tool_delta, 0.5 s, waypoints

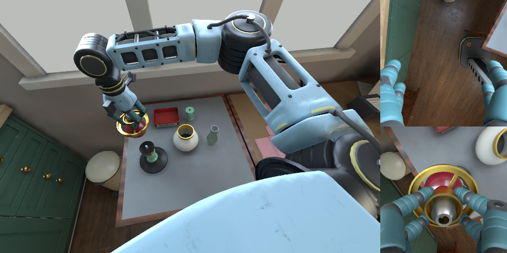R -196 390 291, -1 100 1, 96 1 -27, 26, tips 19 -20 130, 19 21 130, -19 21 130, -19 -21 130. L -517 165 -71, 0 100 0, 88 0 47, 112, tips 19 66 131, 19 -66 131, -19 -66 131, -19 66 131. Base. Head -28 56. Camera 626, 0 83 56, 100 0 0

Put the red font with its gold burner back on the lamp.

R459547491499500477486t499511496i500482493m500481493r500519493 L500501499500500500500 B500500500 E501500
